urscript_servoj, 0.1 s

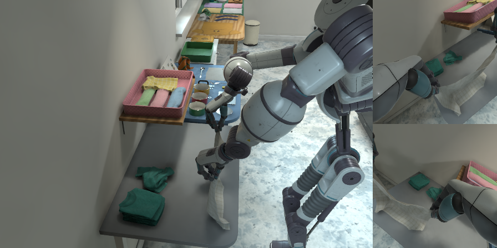R joints 78 33 -73 131 44 -90 82, 506 70 1061, -11 17 -98, 98 20 -8, 0, tips 20 50 154, 29 63 155, 6 59 153. L joints -7 136 -18 128 134 2 -2, 502 386 1061, -12 -17 -98, -98 19 9, 0, tips 21 -49 153, 31 -62 155, 6 -60 154. Torso joints 537. Base. Camera 456 1285 1892, 13 -82 -56, -99 -15 -1
servoj([1.3596, 0.5686, -1.2778, 2.2951, 0.7644, -1.5781, 1.4245]) # right
rq_move(255) # right
set_thumb([0.020, 0.050, 0.154]) # right
set_index([0.029, 0.063, 0.155]) # right
set_middle([0.006, 0.059, 0.153]) # right
servoj([-0.1306, 2.3813, -0.3210, 2.2363, 2.3358, 0.0299, -0.0354]) # left
rq_move(255) # left
set_thumb([0.021, -0.049, 0.153]) # left
set_index([0.031, -0.062, 0.155]) # left
set_middle([0.006, -0.060, 0.154]) # left
set_torso([0.537])
set_base([0.000, 0.000, 0.0000])

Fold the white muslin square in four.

servoj([1.3537, 0.5780, -1.3117, 2.2834, 0.6950, -1.5376, 1.4203]) # right
rq_move(254) # right
set_thumb([0.025, 0.083, 0.138]) # right
set_index([0.029, 0.039, 0.145]) # right
set_middle([0.007, 0.053, 0.149]) # right
servoj([-0.1840, 2.3819, -0.3088, 2.2260, 2.3286, 0.1120, -0.0440]) # left
rq_move(254) # left
set_thumb([0.025, -0.082, 0.138]) # left
set_index([0.028, -0.039, 0.145]) # left
set_middle([0.007, -0.050, 0.148]) # left
set_base([0.000, 0.000, 0.0001])
